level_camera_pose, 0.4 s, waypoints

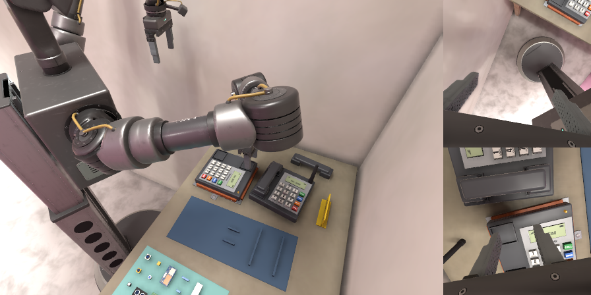R 95 638 568, 6 100 -2, -47 1 -88, 48. L -208 359 831, 0 100 0, -25 0 -97, 110. Base. Camera 754, -1 71 70, 100 1 0
R524660392506600498453501412048 L448590458500600500475500403110 B500500500

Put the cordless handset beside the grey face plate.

R563660401526596487446504416047
